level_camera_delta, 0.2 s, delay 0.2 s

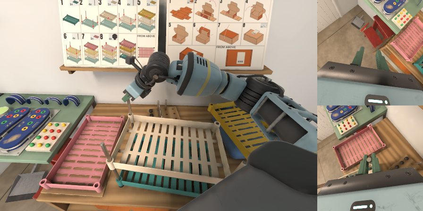R -132 323 436, -63 74 26, 38 0 93, 11. L -569 297 -56, -31 79 52, 85 0 52, 35. Base. Head -27 40. Camera 630, 0 64 77, 100 0 0

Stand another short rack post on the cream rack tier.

R501516500499500500489 L500500500 B500500500 E500500
